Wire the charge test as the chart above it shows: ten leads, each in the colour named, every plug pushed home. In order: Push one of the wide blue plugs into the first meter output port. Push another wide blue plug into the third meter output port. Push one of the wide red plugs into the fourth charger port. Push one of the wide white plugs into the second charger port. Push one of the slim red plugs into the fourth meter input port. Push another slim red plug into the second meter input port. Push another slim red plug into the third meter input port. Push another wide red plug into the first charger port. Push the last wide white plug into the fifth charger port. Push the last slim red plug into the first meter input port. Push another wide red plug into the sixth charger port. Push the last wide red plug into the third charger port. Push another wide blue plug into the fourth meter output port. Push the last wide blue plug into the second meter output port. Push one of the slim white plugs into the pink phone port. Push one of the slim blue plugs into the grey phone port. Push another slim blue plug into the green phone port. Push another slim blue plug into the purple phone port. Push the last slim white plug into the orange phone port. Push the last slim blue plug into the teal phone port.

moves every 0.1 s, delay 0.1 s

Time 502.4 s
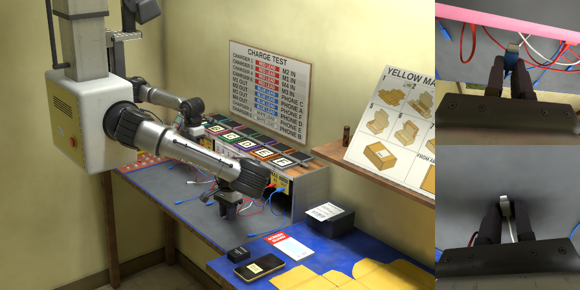C523 R508758688500600500431500572023e524683613 L474728766500600500559500420015e410679816

L510502507
L512503509
L512502509
L510501507501499500500
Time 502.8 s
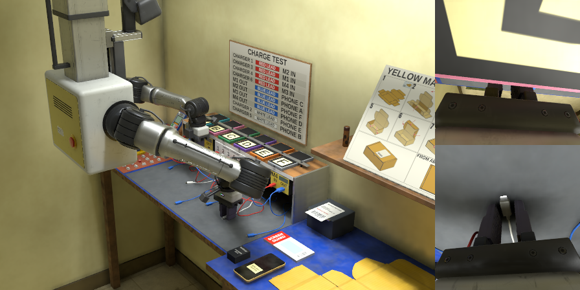C523 R508758688500600500431500572023e524683613 L479729769500600499559500420015e411680815

L508500505
L506500504500500500500e503494500
L505500504e502496500
L505500504
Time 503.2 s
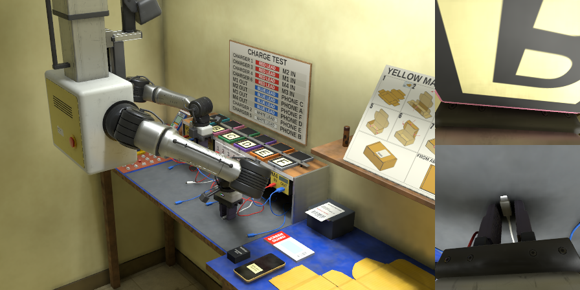C523 R508758688500600500431500572023e524682613 L482729771499600500560500420015e413678815

L508499506
L510498507
L510497507
L509497506
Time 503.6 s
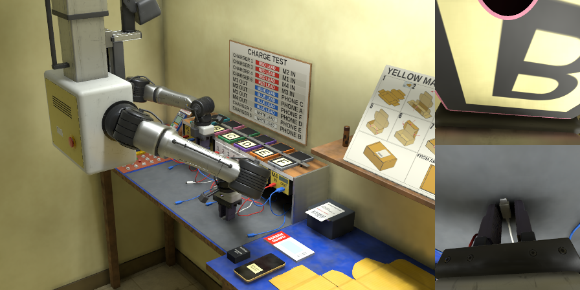C523 R508758688500600500431500572023e524682614 L484729772499600499560500420015e414678814

hold
L506498504
L504499503
L502499501
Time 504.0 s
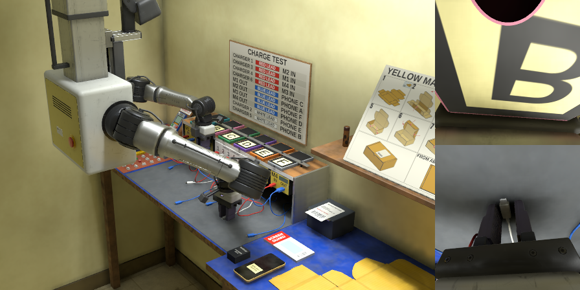C523 R508758688500600500431500572023e524682614 L484729772498600499560500420015e415678814

L501499501
hold
hold
R501500500500500500477 L501499501500500500510
L501499501500500500508
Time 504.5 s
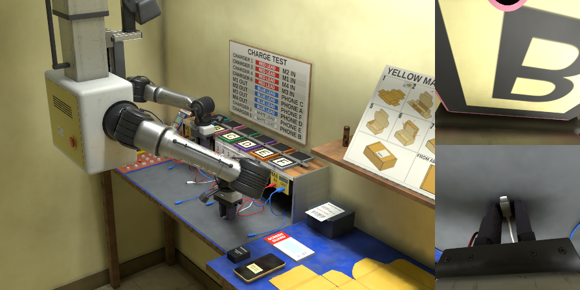C523 R508758688500600500431500572023e524682613 L484729772499600500560500420015e414678814

hold
hold
hold
hold
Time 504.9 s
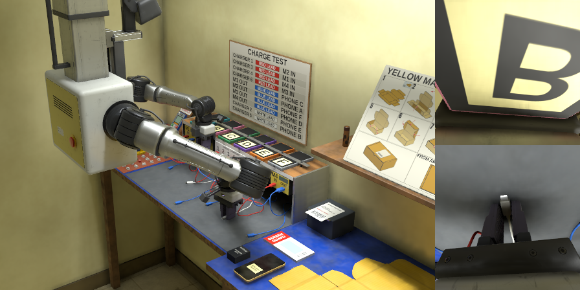C523 R509758688500600500431500572012e524682613 L484729773499600500560500420023e414678814

hold
hold
L500499499
L500494499
L500488500
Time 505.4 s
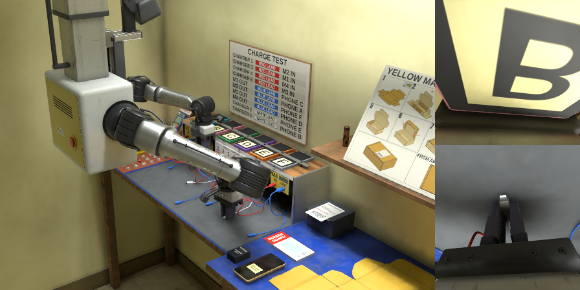C523 R509758688500600500431500572011e524682613 L484728772499600500560500420023e414678814

L497479499500501500500
R500499500 L492474496500503500500
R499495500 L480481491500511500500
R499489500500501500500 L467493488500522500500
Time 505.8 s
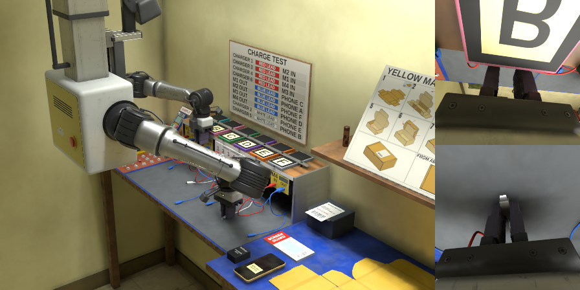C523 R509757688500600500431500572011e524682613 L481719771500600500556500417023e414674816

R497474501500505500500 L455498491500535500500
R495459506500510500500e505483500 L448500495500546500500
R490449515500524500500e508482509 L443500499500551500500
R484444524500537500500e509489521 L442500501500551500500
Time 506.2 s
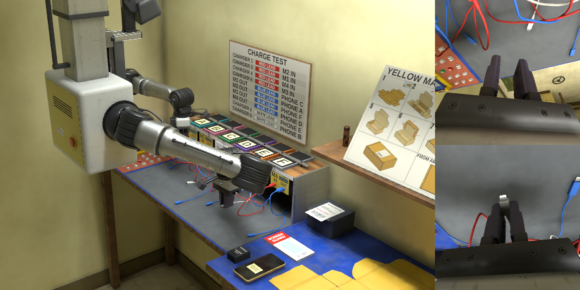C523 R507744690500600500440500580011e525678613 L461718767500600500502500400023e403672821

R476445533500545501500e510496535 L445500504500549500500
R472447539500548501500e511497547 L449500506500548501500
R470451542499549500500 L459500512500547501500
R469455543499549500500 L469501518500547500500
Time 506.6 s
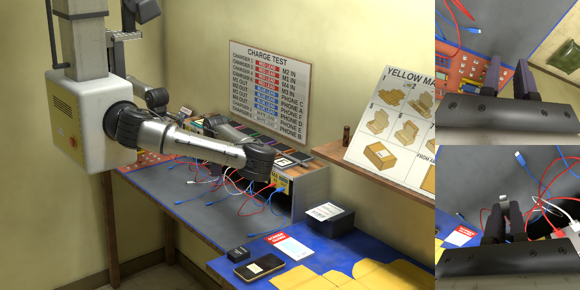C523 R496720704500600500504500600011e529674626 L438718769500600500434500425023e383669827

R469466544500550500500 L475500523500547500500e458487504
R468481545500550500500 L478500526500548501500e460486502
R469492547500551500500e491499562 L481501526500550500500e462489500
R472497551501553500500e487497560 L484502523500551500500
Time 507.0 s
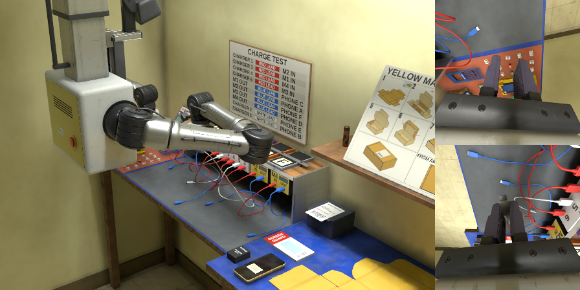C523 R482708724500600499571500570011e529673654 L427719779500600500401500487023e365664829

R478499555501554500500 L488503517501549500500
R484500558500554500500e481493554 L493506511500546500500
R490501558500554500500e481487548 L496506505500536500500
R497502555501554499500 L499504502500521500500
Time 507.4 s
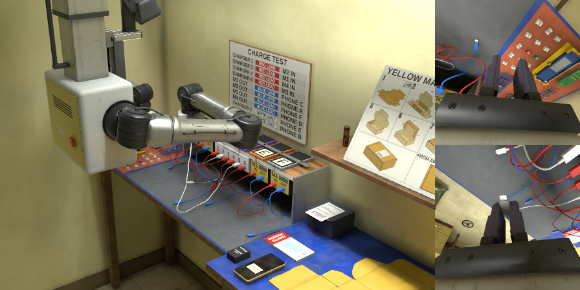C523 R473707748500600499600500496011e522671680 L422720786500600500416501555023e354662828

R503505545501552499500 L500502500500510500500
R508508531501548500500
R509508518501537500500
R507506508500522499500 L500500499500500500500
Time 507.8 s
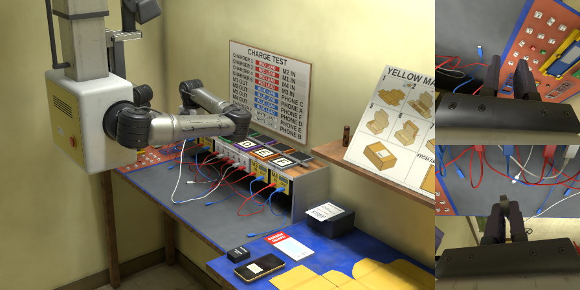C523 R474709765499600499571500429011e514671694 L422721786500600500425500566023e353662828

R504504503500511499500
hold
hold
hold
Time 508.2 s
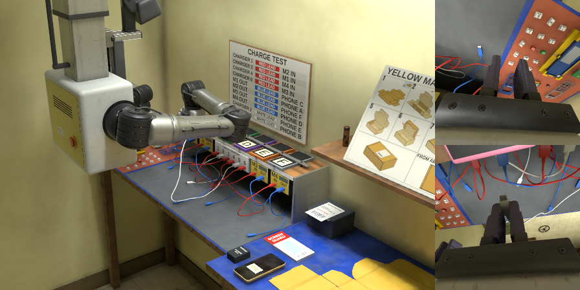C523 R475711767500600500559500420011e513672695 L422721786500600500425500566023e353662828

R504501502
R507502505
R511503508
R512503509501500500500
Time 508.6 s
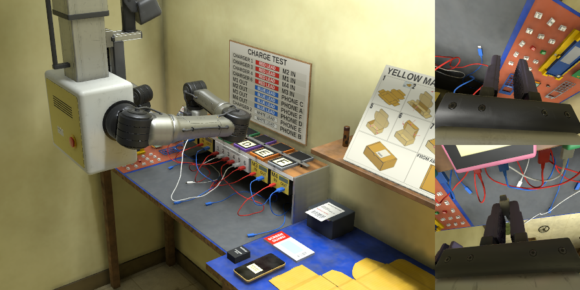C523 R478711769500600499560499420011e513672695 L422721786500600500425500566023e353662828

R512502508
R510501507
R508500506
R506500504
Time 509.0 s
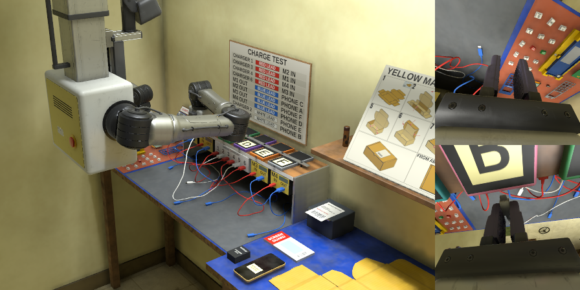C523 R482712772500600500560500420011e512672696 L422721786500600500425500566023e353662828

R505500503
R505500504
R507500505
R509499506
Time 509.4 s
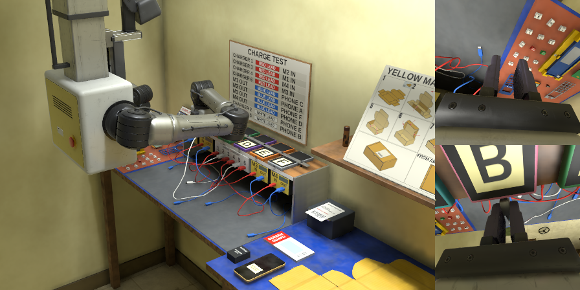C523 R484712773500600500560500420011e512671696 L422721785500600500425500566023e353662828

R509498506
R508498505
hold
R506499503
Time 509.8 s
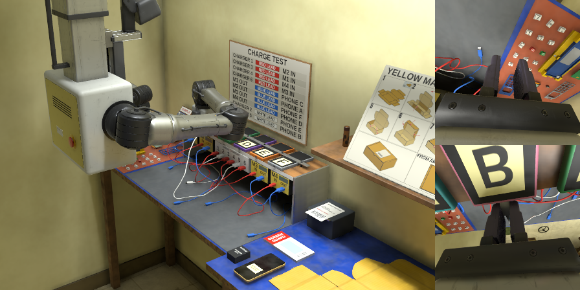C523 R485712774499600499560500420011e512671697 L422721785500600500425500566023e353662828

R504499502
R501500500
hold
hold
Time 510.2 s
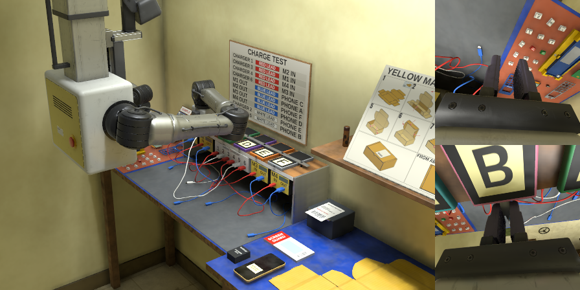C523 R485712774500600500560500420011e512671697 L422721786500600500425500566023e353662828

R501500500
hold
R501500500500500500512
hold
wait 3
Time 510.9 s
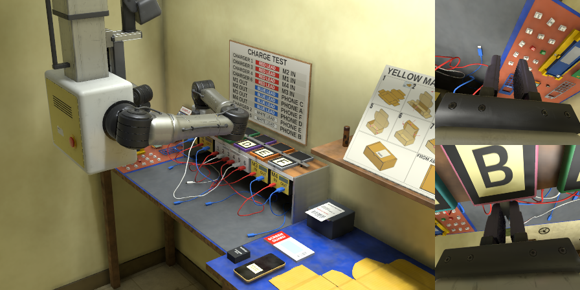C523 R485712774500600500560500420011e512671696 L422721786500600500425500566023e353662828

hold
R499499500
R499494500
R499488499
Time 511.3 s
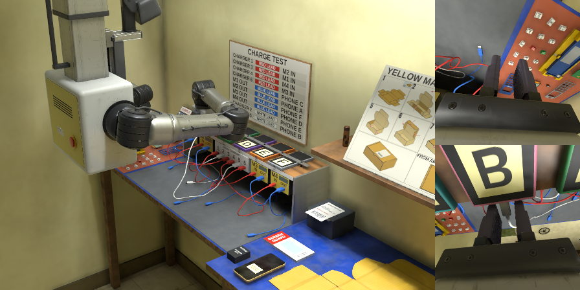C523 R485712774500600500560500420023e512671696 L422721786500600500425500566023e353662828

R498479498
R494474494500498500500
R487481484500488500500
R481492471499477501500
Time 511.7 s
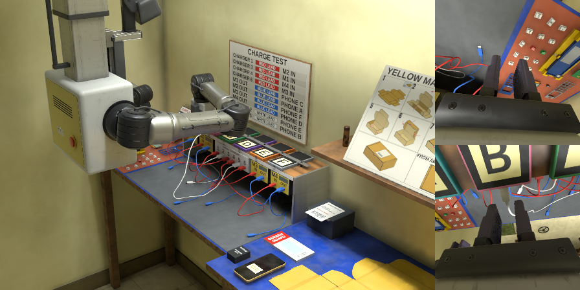C523 R484703772500600501561500421023e513667696 L422721786500600500425500566023e353662828

R480498459499464501500
R483500450499454501500
R487501445498449500500
R491501443498447500500e518493465
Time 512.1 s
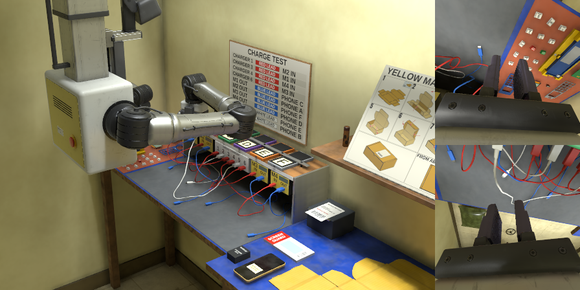C523 R476701756499600500592500460023e519666687 L422721786500600500425500566023e353662828

R499501448498447500500e518485463
R509503455498448500500e516488462
R517513460498447500500
R522526464498447500500
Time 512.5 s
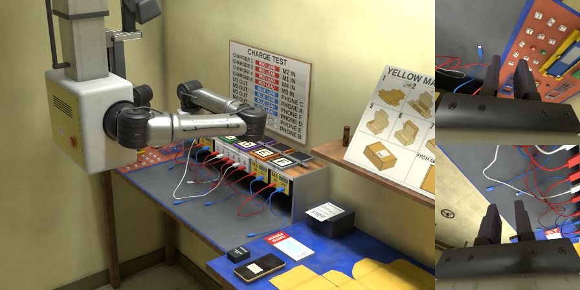C523 R476702733502600498593499538023e527662671 L422721786500600500425501566023e353662828

R524541466498447499500 L500500500
R524553468499448499500
R521559472499448499500
R517559477500448499500
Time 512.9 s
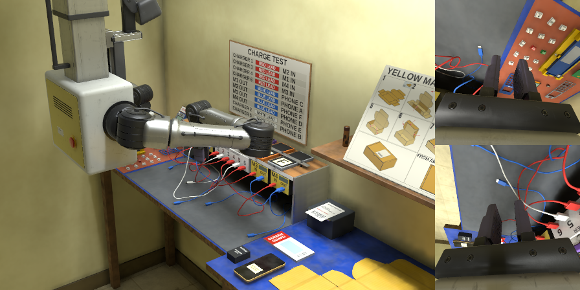C523 R486719718505600498537500593023e530670652 L422721786500600500425501566023e353662828

R511553485500451499500
R507545491500457498500
R503529497500471499500
R501514499500484500500
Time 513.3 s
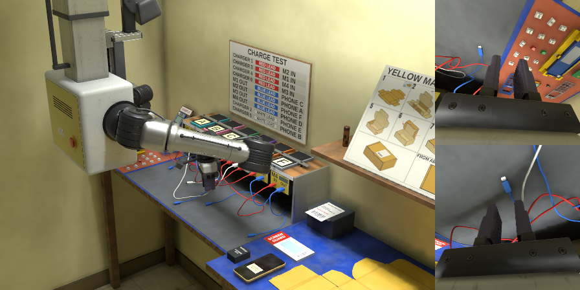C523 R491742711506600502466500594023e529678642 L422721786500600500425500566023e353662828

R500505500
hold
R500500500500500500500
hold
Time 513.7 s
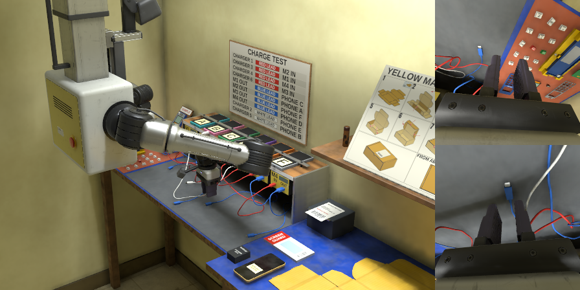C523 R492746711506600503453500588023e529679641 L422721786500600500425500566023e353662828

hold
R501501501
R501505502500501500500
R502512503500501501500
R503518504499501502500
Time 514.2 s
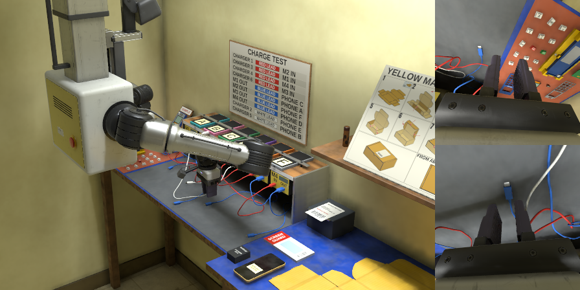C523 R492747711506600503453500588023e529679642 L422721786500600500425500566023e353662828

R503520503499501501500
R501519502
R500513501
R500508500
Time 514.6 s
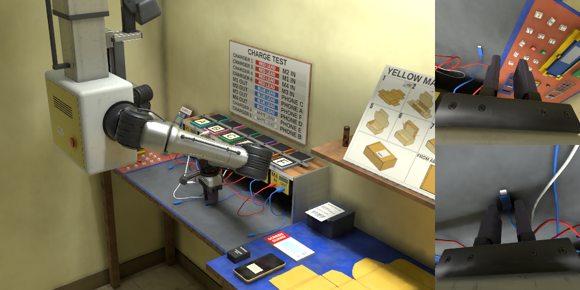C523 R493755712505600502454500589023e528684643 L422721786500600500425500566023e353662828

hold
hold
hold
hold
hold
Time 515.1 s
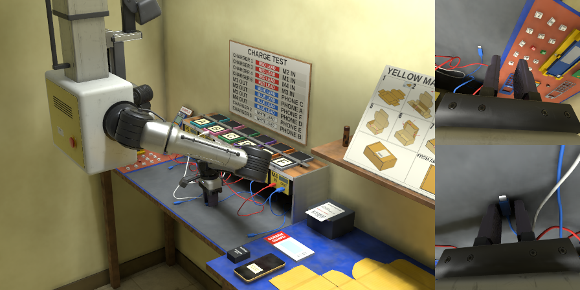C523 R493757712505600502454500589023e527685643 L422721786500600500425500566023e353662828

hold
R500500501
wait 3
R500500500500500500477
hold
hold
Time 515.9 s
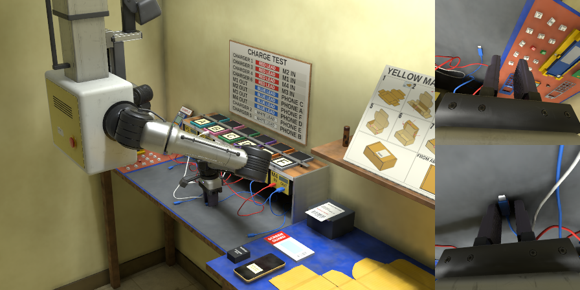C523 R493757713505600502454500589019e527685644 L422721786500600500425500566023e353662828

hold
hold
hold
R499498499 L501502500501500500500
R497493497 L504504499502499499500
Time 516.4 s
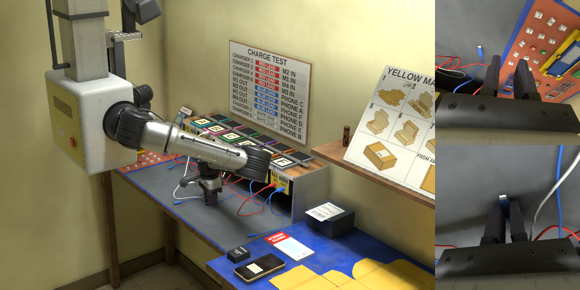C523 R493757713505600502454500589011e527685644 L422721786500600500425500566023e353662828

R497481496500503500500 L512511498505498496500
R500466496500507500500 L523522496509496492500
R504453493500517500500 L533531496512495489500
R510446487500532500500 L540537498514494488500
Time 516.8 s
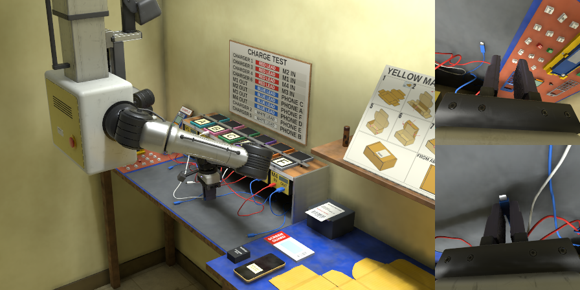C523 R492749711505600502459500591011e528681642 L427727785506599508423500563023e359666828

R514444480500545501500 L539538501513494490500
R518443474499552501500e502471466 L532534504509496493500e532521494
R521445470499555500500e500469463 L522526506505498496500
R522450470500556500500 L511515505
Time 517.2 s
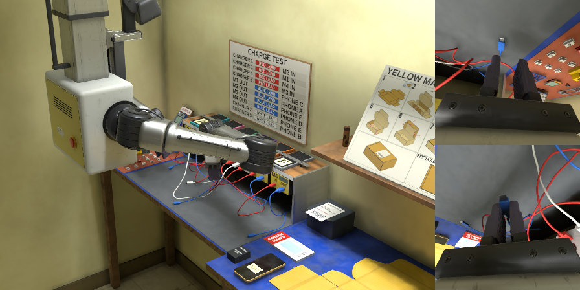C523 R498724703505600499519500598011e530670630 L443742786518595526418500557023e376677826

R524462471500557500500 L504507503
R527478473499556500500
R533490477499556500500
R540497482500556500500e491496475
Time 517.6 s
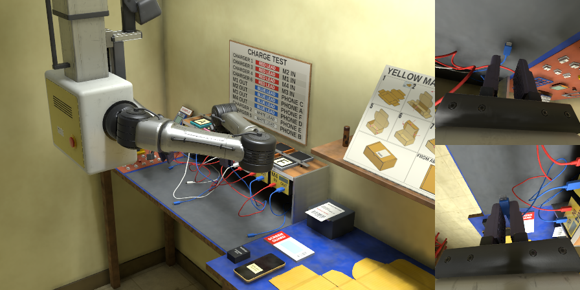C523 R509708691503600496586500550011e528662614 L446747787519594528418500557023e379679825

R542500487500556500500e494495484
R541502493500556500500
R536504498500553500500
R527507503500549500500
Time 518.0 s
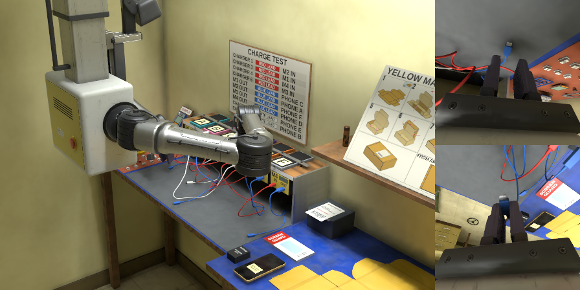C523 R526707685498600495594500467011e525661605 L446747787519594528418500557023e378680826

R518508505499538499500
R509506504499523499500
R503503502500511500500
R501501501
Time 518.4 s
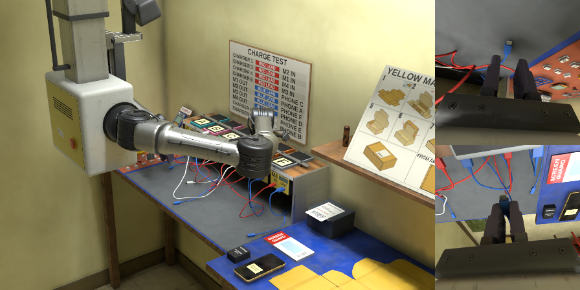C523 R535710686496600496562500421011e526662607 L446746787519594528418500557023e378680826

hold
hold
hold
R503501502 L501501501
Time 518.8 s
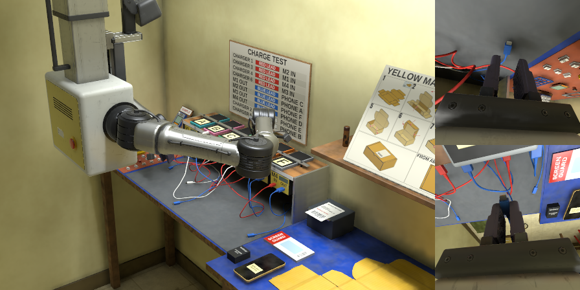C523 R535710687495600497559500420011e526662607 L446747787519594528418500557023e378680826

R506503505 L503504503
R510503508500500499500 L505510506500501500500
R511503509 L507515508
R511502508 L506518508
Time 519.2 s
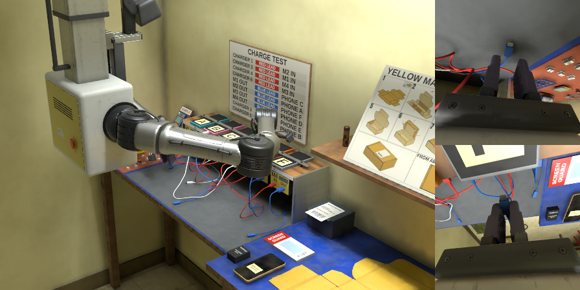C523 R538711689496600497560500420011e526663610 L448750789519594528418500557023e379681825

R510502506 L505518506
R507501505 L503512504
R506500504 L501506502
R505499504 L500503501
